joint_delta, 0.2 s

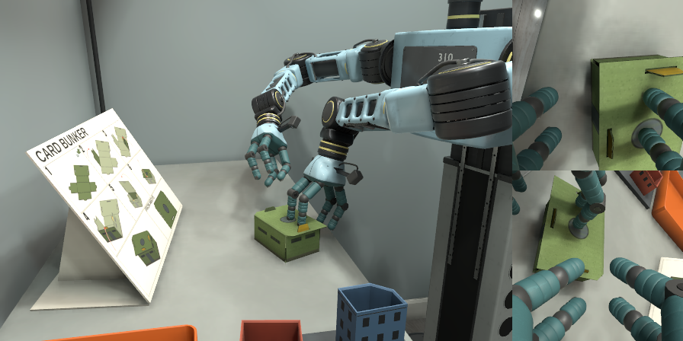R joints 74 75 -92 124 -78 28 -172, 449 -121 926, 34 73 -59, 77 15 62, 19, tips 19 -18 131, 19 17 131, -19 17 131, -19 -18 131. L joints 86 16 -103 112 -117 84 108, 401 -6 855, 32 4 -95, 94 12 32, 65, tips 19 43 131, 19 -38 131, -19 -39 131, -19 43 131. Torso joints 665. Base. Camera 804 670 1204, -36 -88 -29, -92 39 -2

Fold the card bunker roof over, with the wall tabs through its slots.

R507500505497512518503538t500476500i500525500m500525501r500476500 L500502504497509499493499t500499500i500497500m500498500r500499500 B500500500
